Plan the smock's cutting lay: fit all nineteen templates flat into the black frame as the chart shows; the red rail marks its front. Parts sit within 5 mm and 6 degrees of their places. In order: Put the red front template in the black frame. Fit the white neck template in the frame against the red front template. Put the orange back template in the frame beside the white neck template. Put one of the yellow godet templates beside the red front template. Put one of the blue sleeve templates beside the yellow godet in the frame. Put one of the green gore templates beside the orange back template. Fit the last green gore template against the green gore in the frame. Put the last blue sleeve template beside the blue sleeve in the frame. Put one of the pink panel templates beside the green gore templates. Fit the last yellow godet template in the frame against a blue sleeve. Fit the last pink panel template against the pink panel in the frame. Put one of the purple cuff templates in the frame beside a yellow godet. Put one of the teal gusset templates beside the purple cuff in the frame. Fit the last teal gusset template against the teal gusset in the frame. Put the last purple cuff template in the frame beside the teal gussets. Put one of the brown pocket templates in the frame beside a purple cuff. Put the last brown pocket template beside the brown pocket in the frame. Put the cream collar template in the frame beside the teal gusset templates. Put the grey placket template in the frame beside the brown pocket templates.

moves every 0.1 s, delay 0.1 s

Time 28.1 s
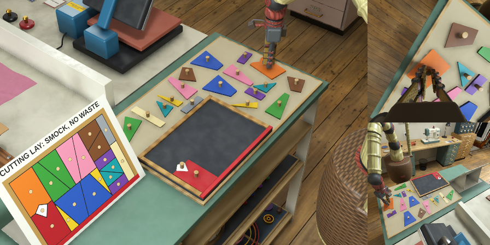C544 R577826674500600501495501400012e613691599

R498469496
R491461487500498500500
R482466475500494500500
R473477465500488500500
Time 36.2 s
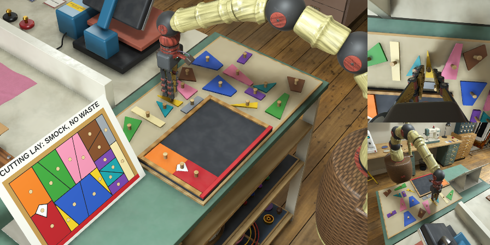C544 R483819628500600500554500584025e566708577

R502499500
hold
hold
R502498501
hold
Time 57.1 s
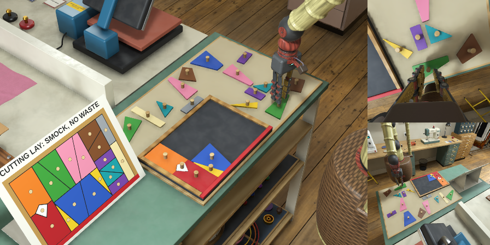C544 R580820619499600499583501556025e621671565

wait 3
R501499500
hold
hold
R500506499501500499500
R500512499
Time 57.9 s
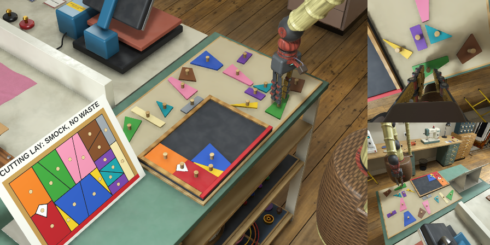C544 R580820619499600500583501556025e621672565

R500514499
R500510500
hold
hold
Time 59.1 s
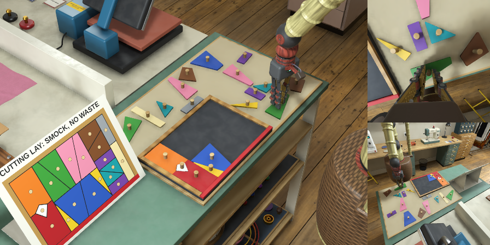C544 R579826619500600500583500556014e618674568

hold
hold
hold
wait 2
R501485500
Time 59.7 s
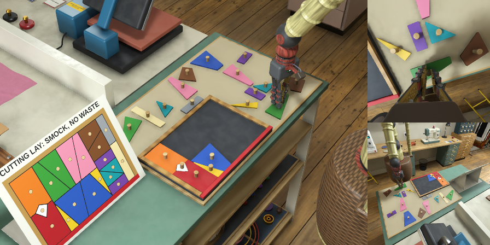C544 R579826619500600500583500556012e618674568

R499472498
R489463491501497500500
R477466483500494500500
R463477476500488500500
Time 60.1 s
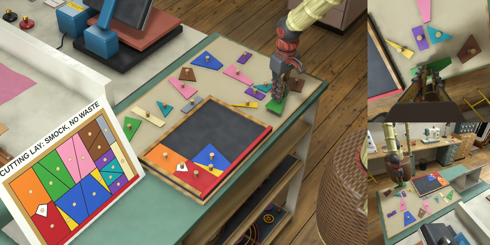C544 R578817618500600501582500557012e621670563

R456489471499483500500
R453497468499477500500
R453498469499474501500
R454499468499472501500
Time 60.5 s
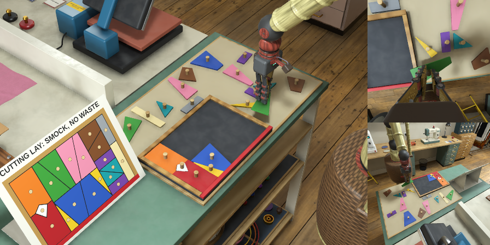C544 R560811607501600501567498574012e616669557

R454499468499472501500
R454499468499472501500
R454499469499472501500
R454499469499472501500
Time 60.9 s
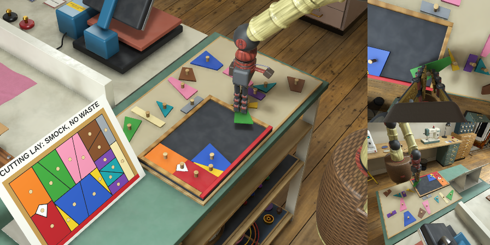C544 R541811595501600501534499594012e606671554

R454499469499472501500
R454499469499472501500
R454499469499472502500
R454499469499472502500
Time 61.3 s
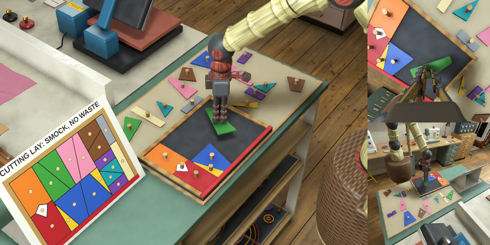C544 R521811583501600501495499600012e595675551

R454499469499472501500
R457502470499474501500
R462505473499478501500
R472508480499484501500
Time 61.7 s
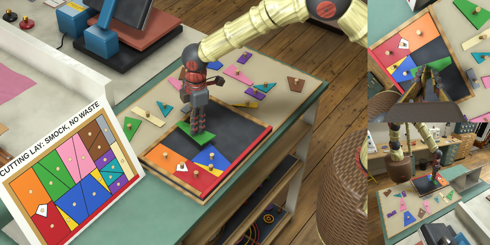C544 R501812571500600500458500591012e583681547

R482509488500490501500
R493506495
hold
R502498500
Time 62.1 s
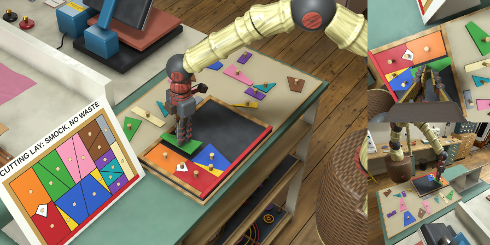C544 R492816565500600500443500582012e576686545

hold
hold
hold
R501504500
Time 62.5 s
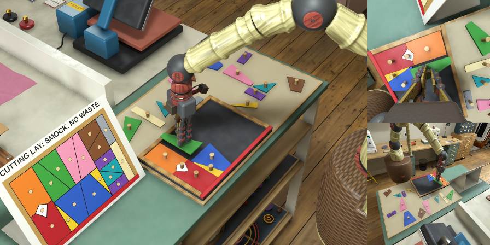C544 R492816565500600500444500583012e576686545

R501510500500499501500
R501513500
R501511500
R502507500
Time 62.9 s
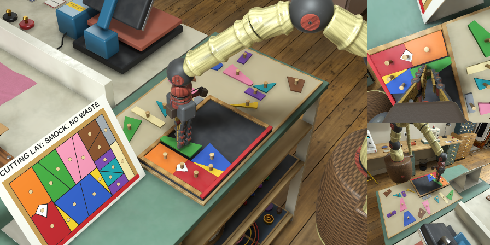C544 R492819565499600500443499582012e575688546

R502503500
R502500499
R502499497
R501500497
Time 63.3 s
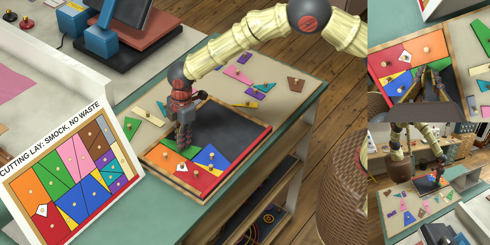C544 R492822565499600500443499582012e574689546

R501501499
hold
hold
hold
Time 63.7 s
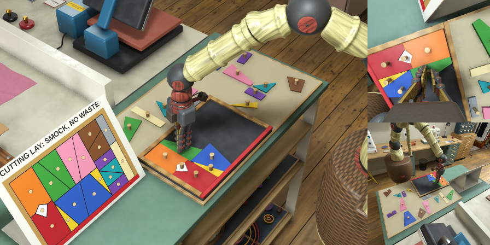C544 R492823564499600500443499582012e574689546

R501499500500500500513
hold
hold
hold
hold
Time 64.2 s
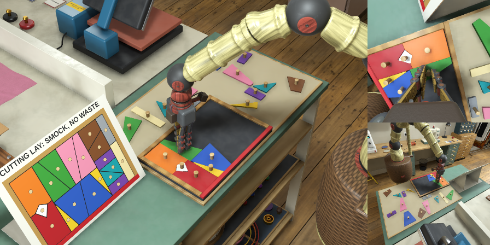C544 R492823564499600500443499582019e573690546

hold
R500490501
R496479503
R485473510500503500500
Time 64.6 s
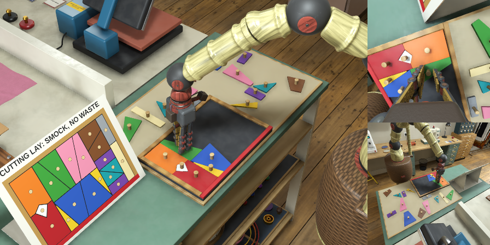C544 R491821564499600500443499582025e574689546

R469479519500506500500
R456489527500508500500
R450496530500510500500
R450498530500511500500
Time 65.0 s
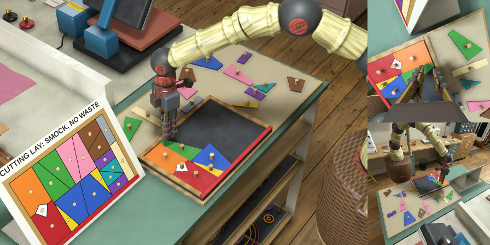C544 R478814573500600500450500587025e569693549

R451498529500512500500
R454500528500511501500
R457504525501511501500
R464508522501510501500
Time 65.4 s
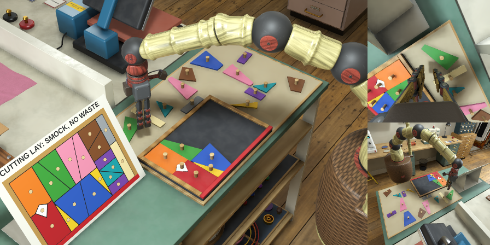C544 R457815585501600500465501594025e555710556

R475513515501508501500
R487514509500505502500
R496507503
hold
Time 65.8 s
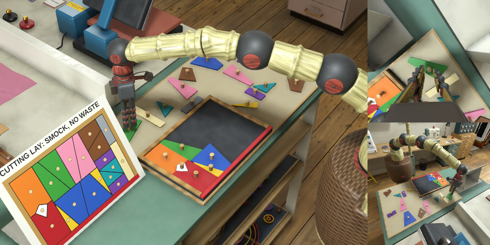C544 R447820592501600500474500597025e546728560

R502497499501500501500
hold
hold
R501505501
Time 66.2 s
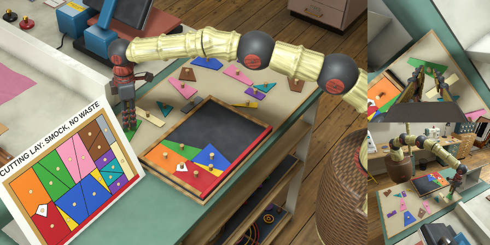C544 R447820591500600501475499597025e546728560

R502511501
R503513500
R503510500
R502505499
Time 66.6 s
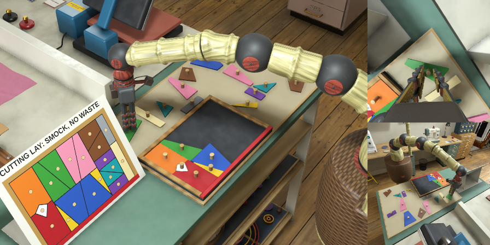C544 R447825592500600500475499597025e546731561

hold
hold
R503497500500500500475
hold
hold
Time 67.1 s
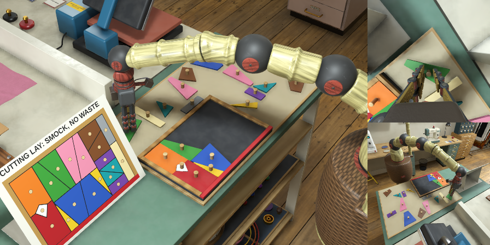C544 R447826592500600501474499597025e545731561

hold
hold
hold
hold
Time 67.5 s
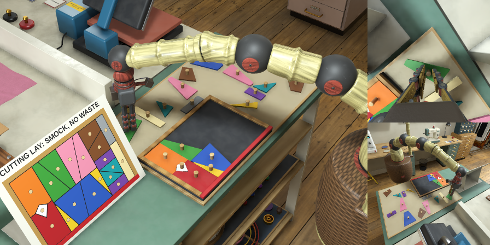C544 R447826592500600501474500597017e545731561

hold
hold
hold
hold
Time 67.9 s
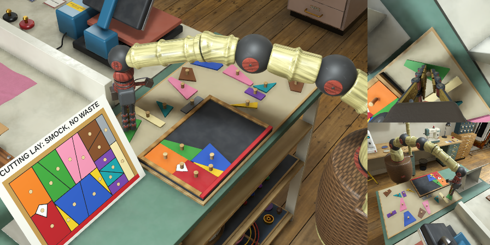C544 R447826592500600501474499597012e545731561

hold
R502485500
R504472499
R514462496500495501500
R528466492500488500500
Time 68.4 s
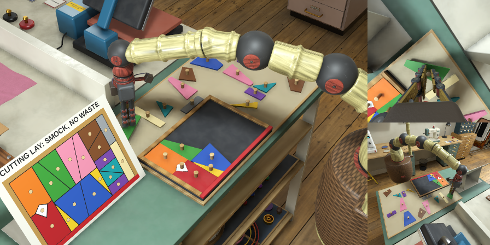C544 R447819591500600501474499597012e546728560

R539474488500478500500
R546486486500470499500
R550495485500466499500
R550498485499465499500
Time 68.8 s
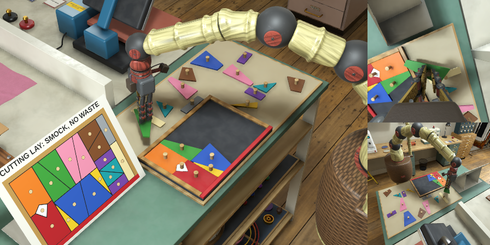C544 R464811586499600501443498582012e557707557

R550498485499464499500
R550499485500464499500
R547501486500465499500
R541504487500466499500
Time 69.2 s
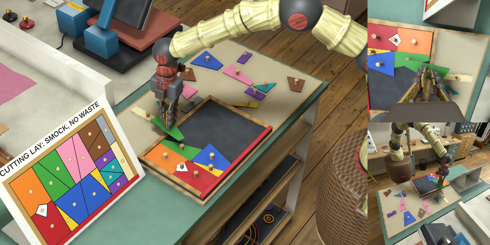C544 R483812579498600501410498544012e571692553

R530507491500473499500
R520509495500481499500
R510506498500490499500
hold
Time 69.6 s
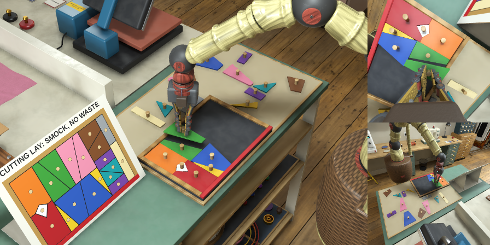C544 R494815575499600501401499511012e577687550

hold
hold
hold
hold
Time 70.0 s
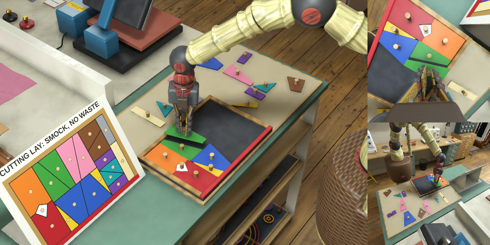C544 R494815575500600501400500509012e577687550

R502498500
hold
R502497500
hold
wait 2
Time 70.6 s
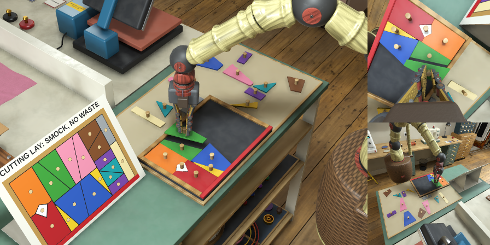C544 R494815575500600501400500510012e578686550

R501505500
R501512500
R501515500
R501511500
R502507500
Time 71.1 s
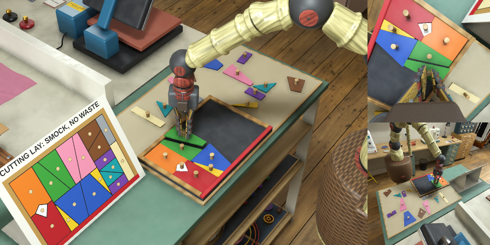C544 R494820575500600501400500510012e576689551

R503503500
R503500499
R502499498
R501500499
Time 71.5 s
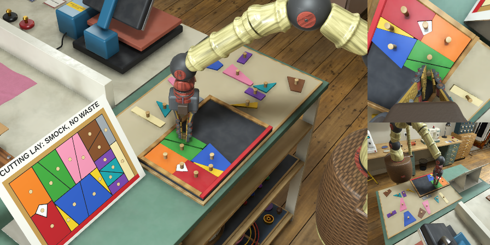C544 R495822575500600501400500510012e575690551

R501501500
hold
hold
hold
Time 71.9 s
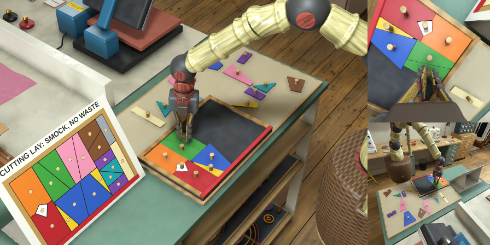C544 R494823575500600501400500510012e575690551

R502498500500500500513
hold
hold
hold
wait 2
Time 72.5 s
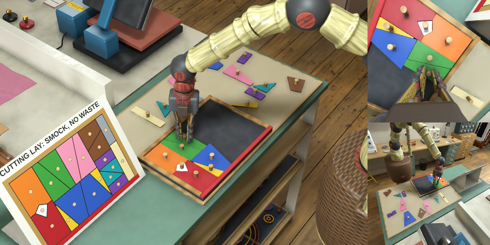C544 R494823575500600501400500510021e575690551

hold
hold
R501491502
R502479505
R504473517
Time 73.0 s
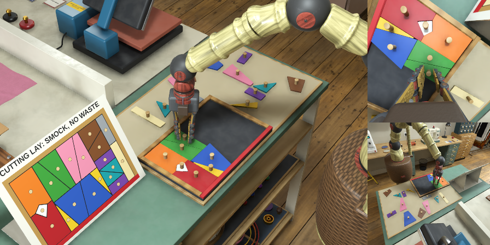C544 R495822575500600501400500510025e575690551

R509477536
R512487551
R512494558
R512498558
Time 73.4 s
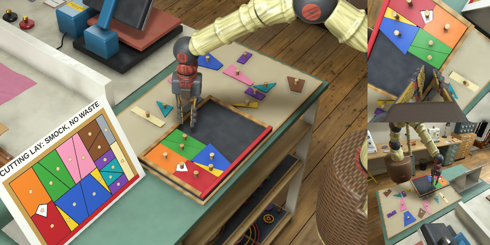C544 R497814588499600501400499510025e579687556

R511498558
R512498557
R513498558
R513499558
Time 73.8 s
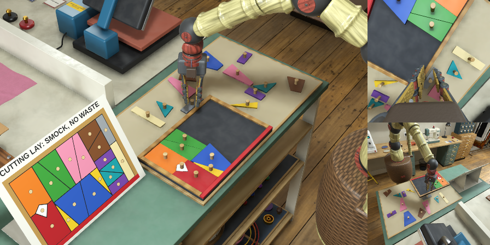C544 R502814612500600500400500510025e580690567

R512499558
R512499558
R512498558
R513498558
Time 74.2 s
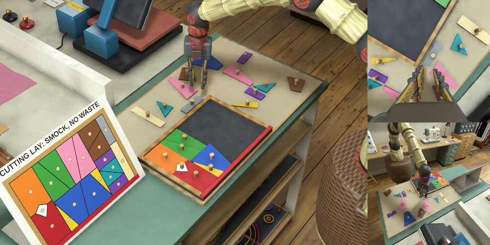C544 R508814636500600500400500510025e581695579

R513499557
R512498558501500500500
R512498557
R512501556
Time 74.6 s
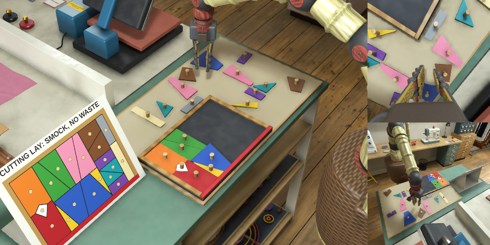C544 R513814660500600500400500509025e582703592

R512505553501500500500
R510509543
R507513529
R505512515
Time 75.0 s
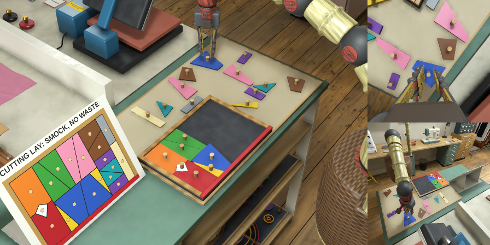C544 R518816681501600500400501509025e582715604

hold
R501499499
hold
hold
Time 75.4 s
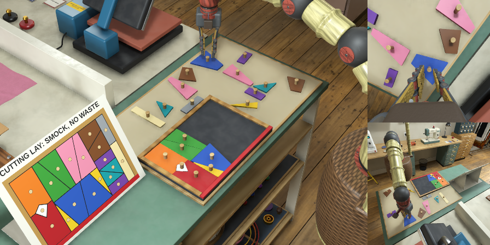C544 R519819685501600501400501509025e583719607

hold
hold
R500499499
hold
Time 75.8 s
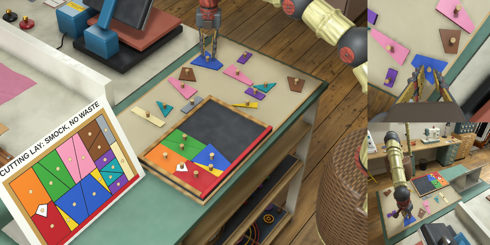C544 R519820685501600501400501510025e582719607

hold
hold
R502505498
R502512498
R501514498
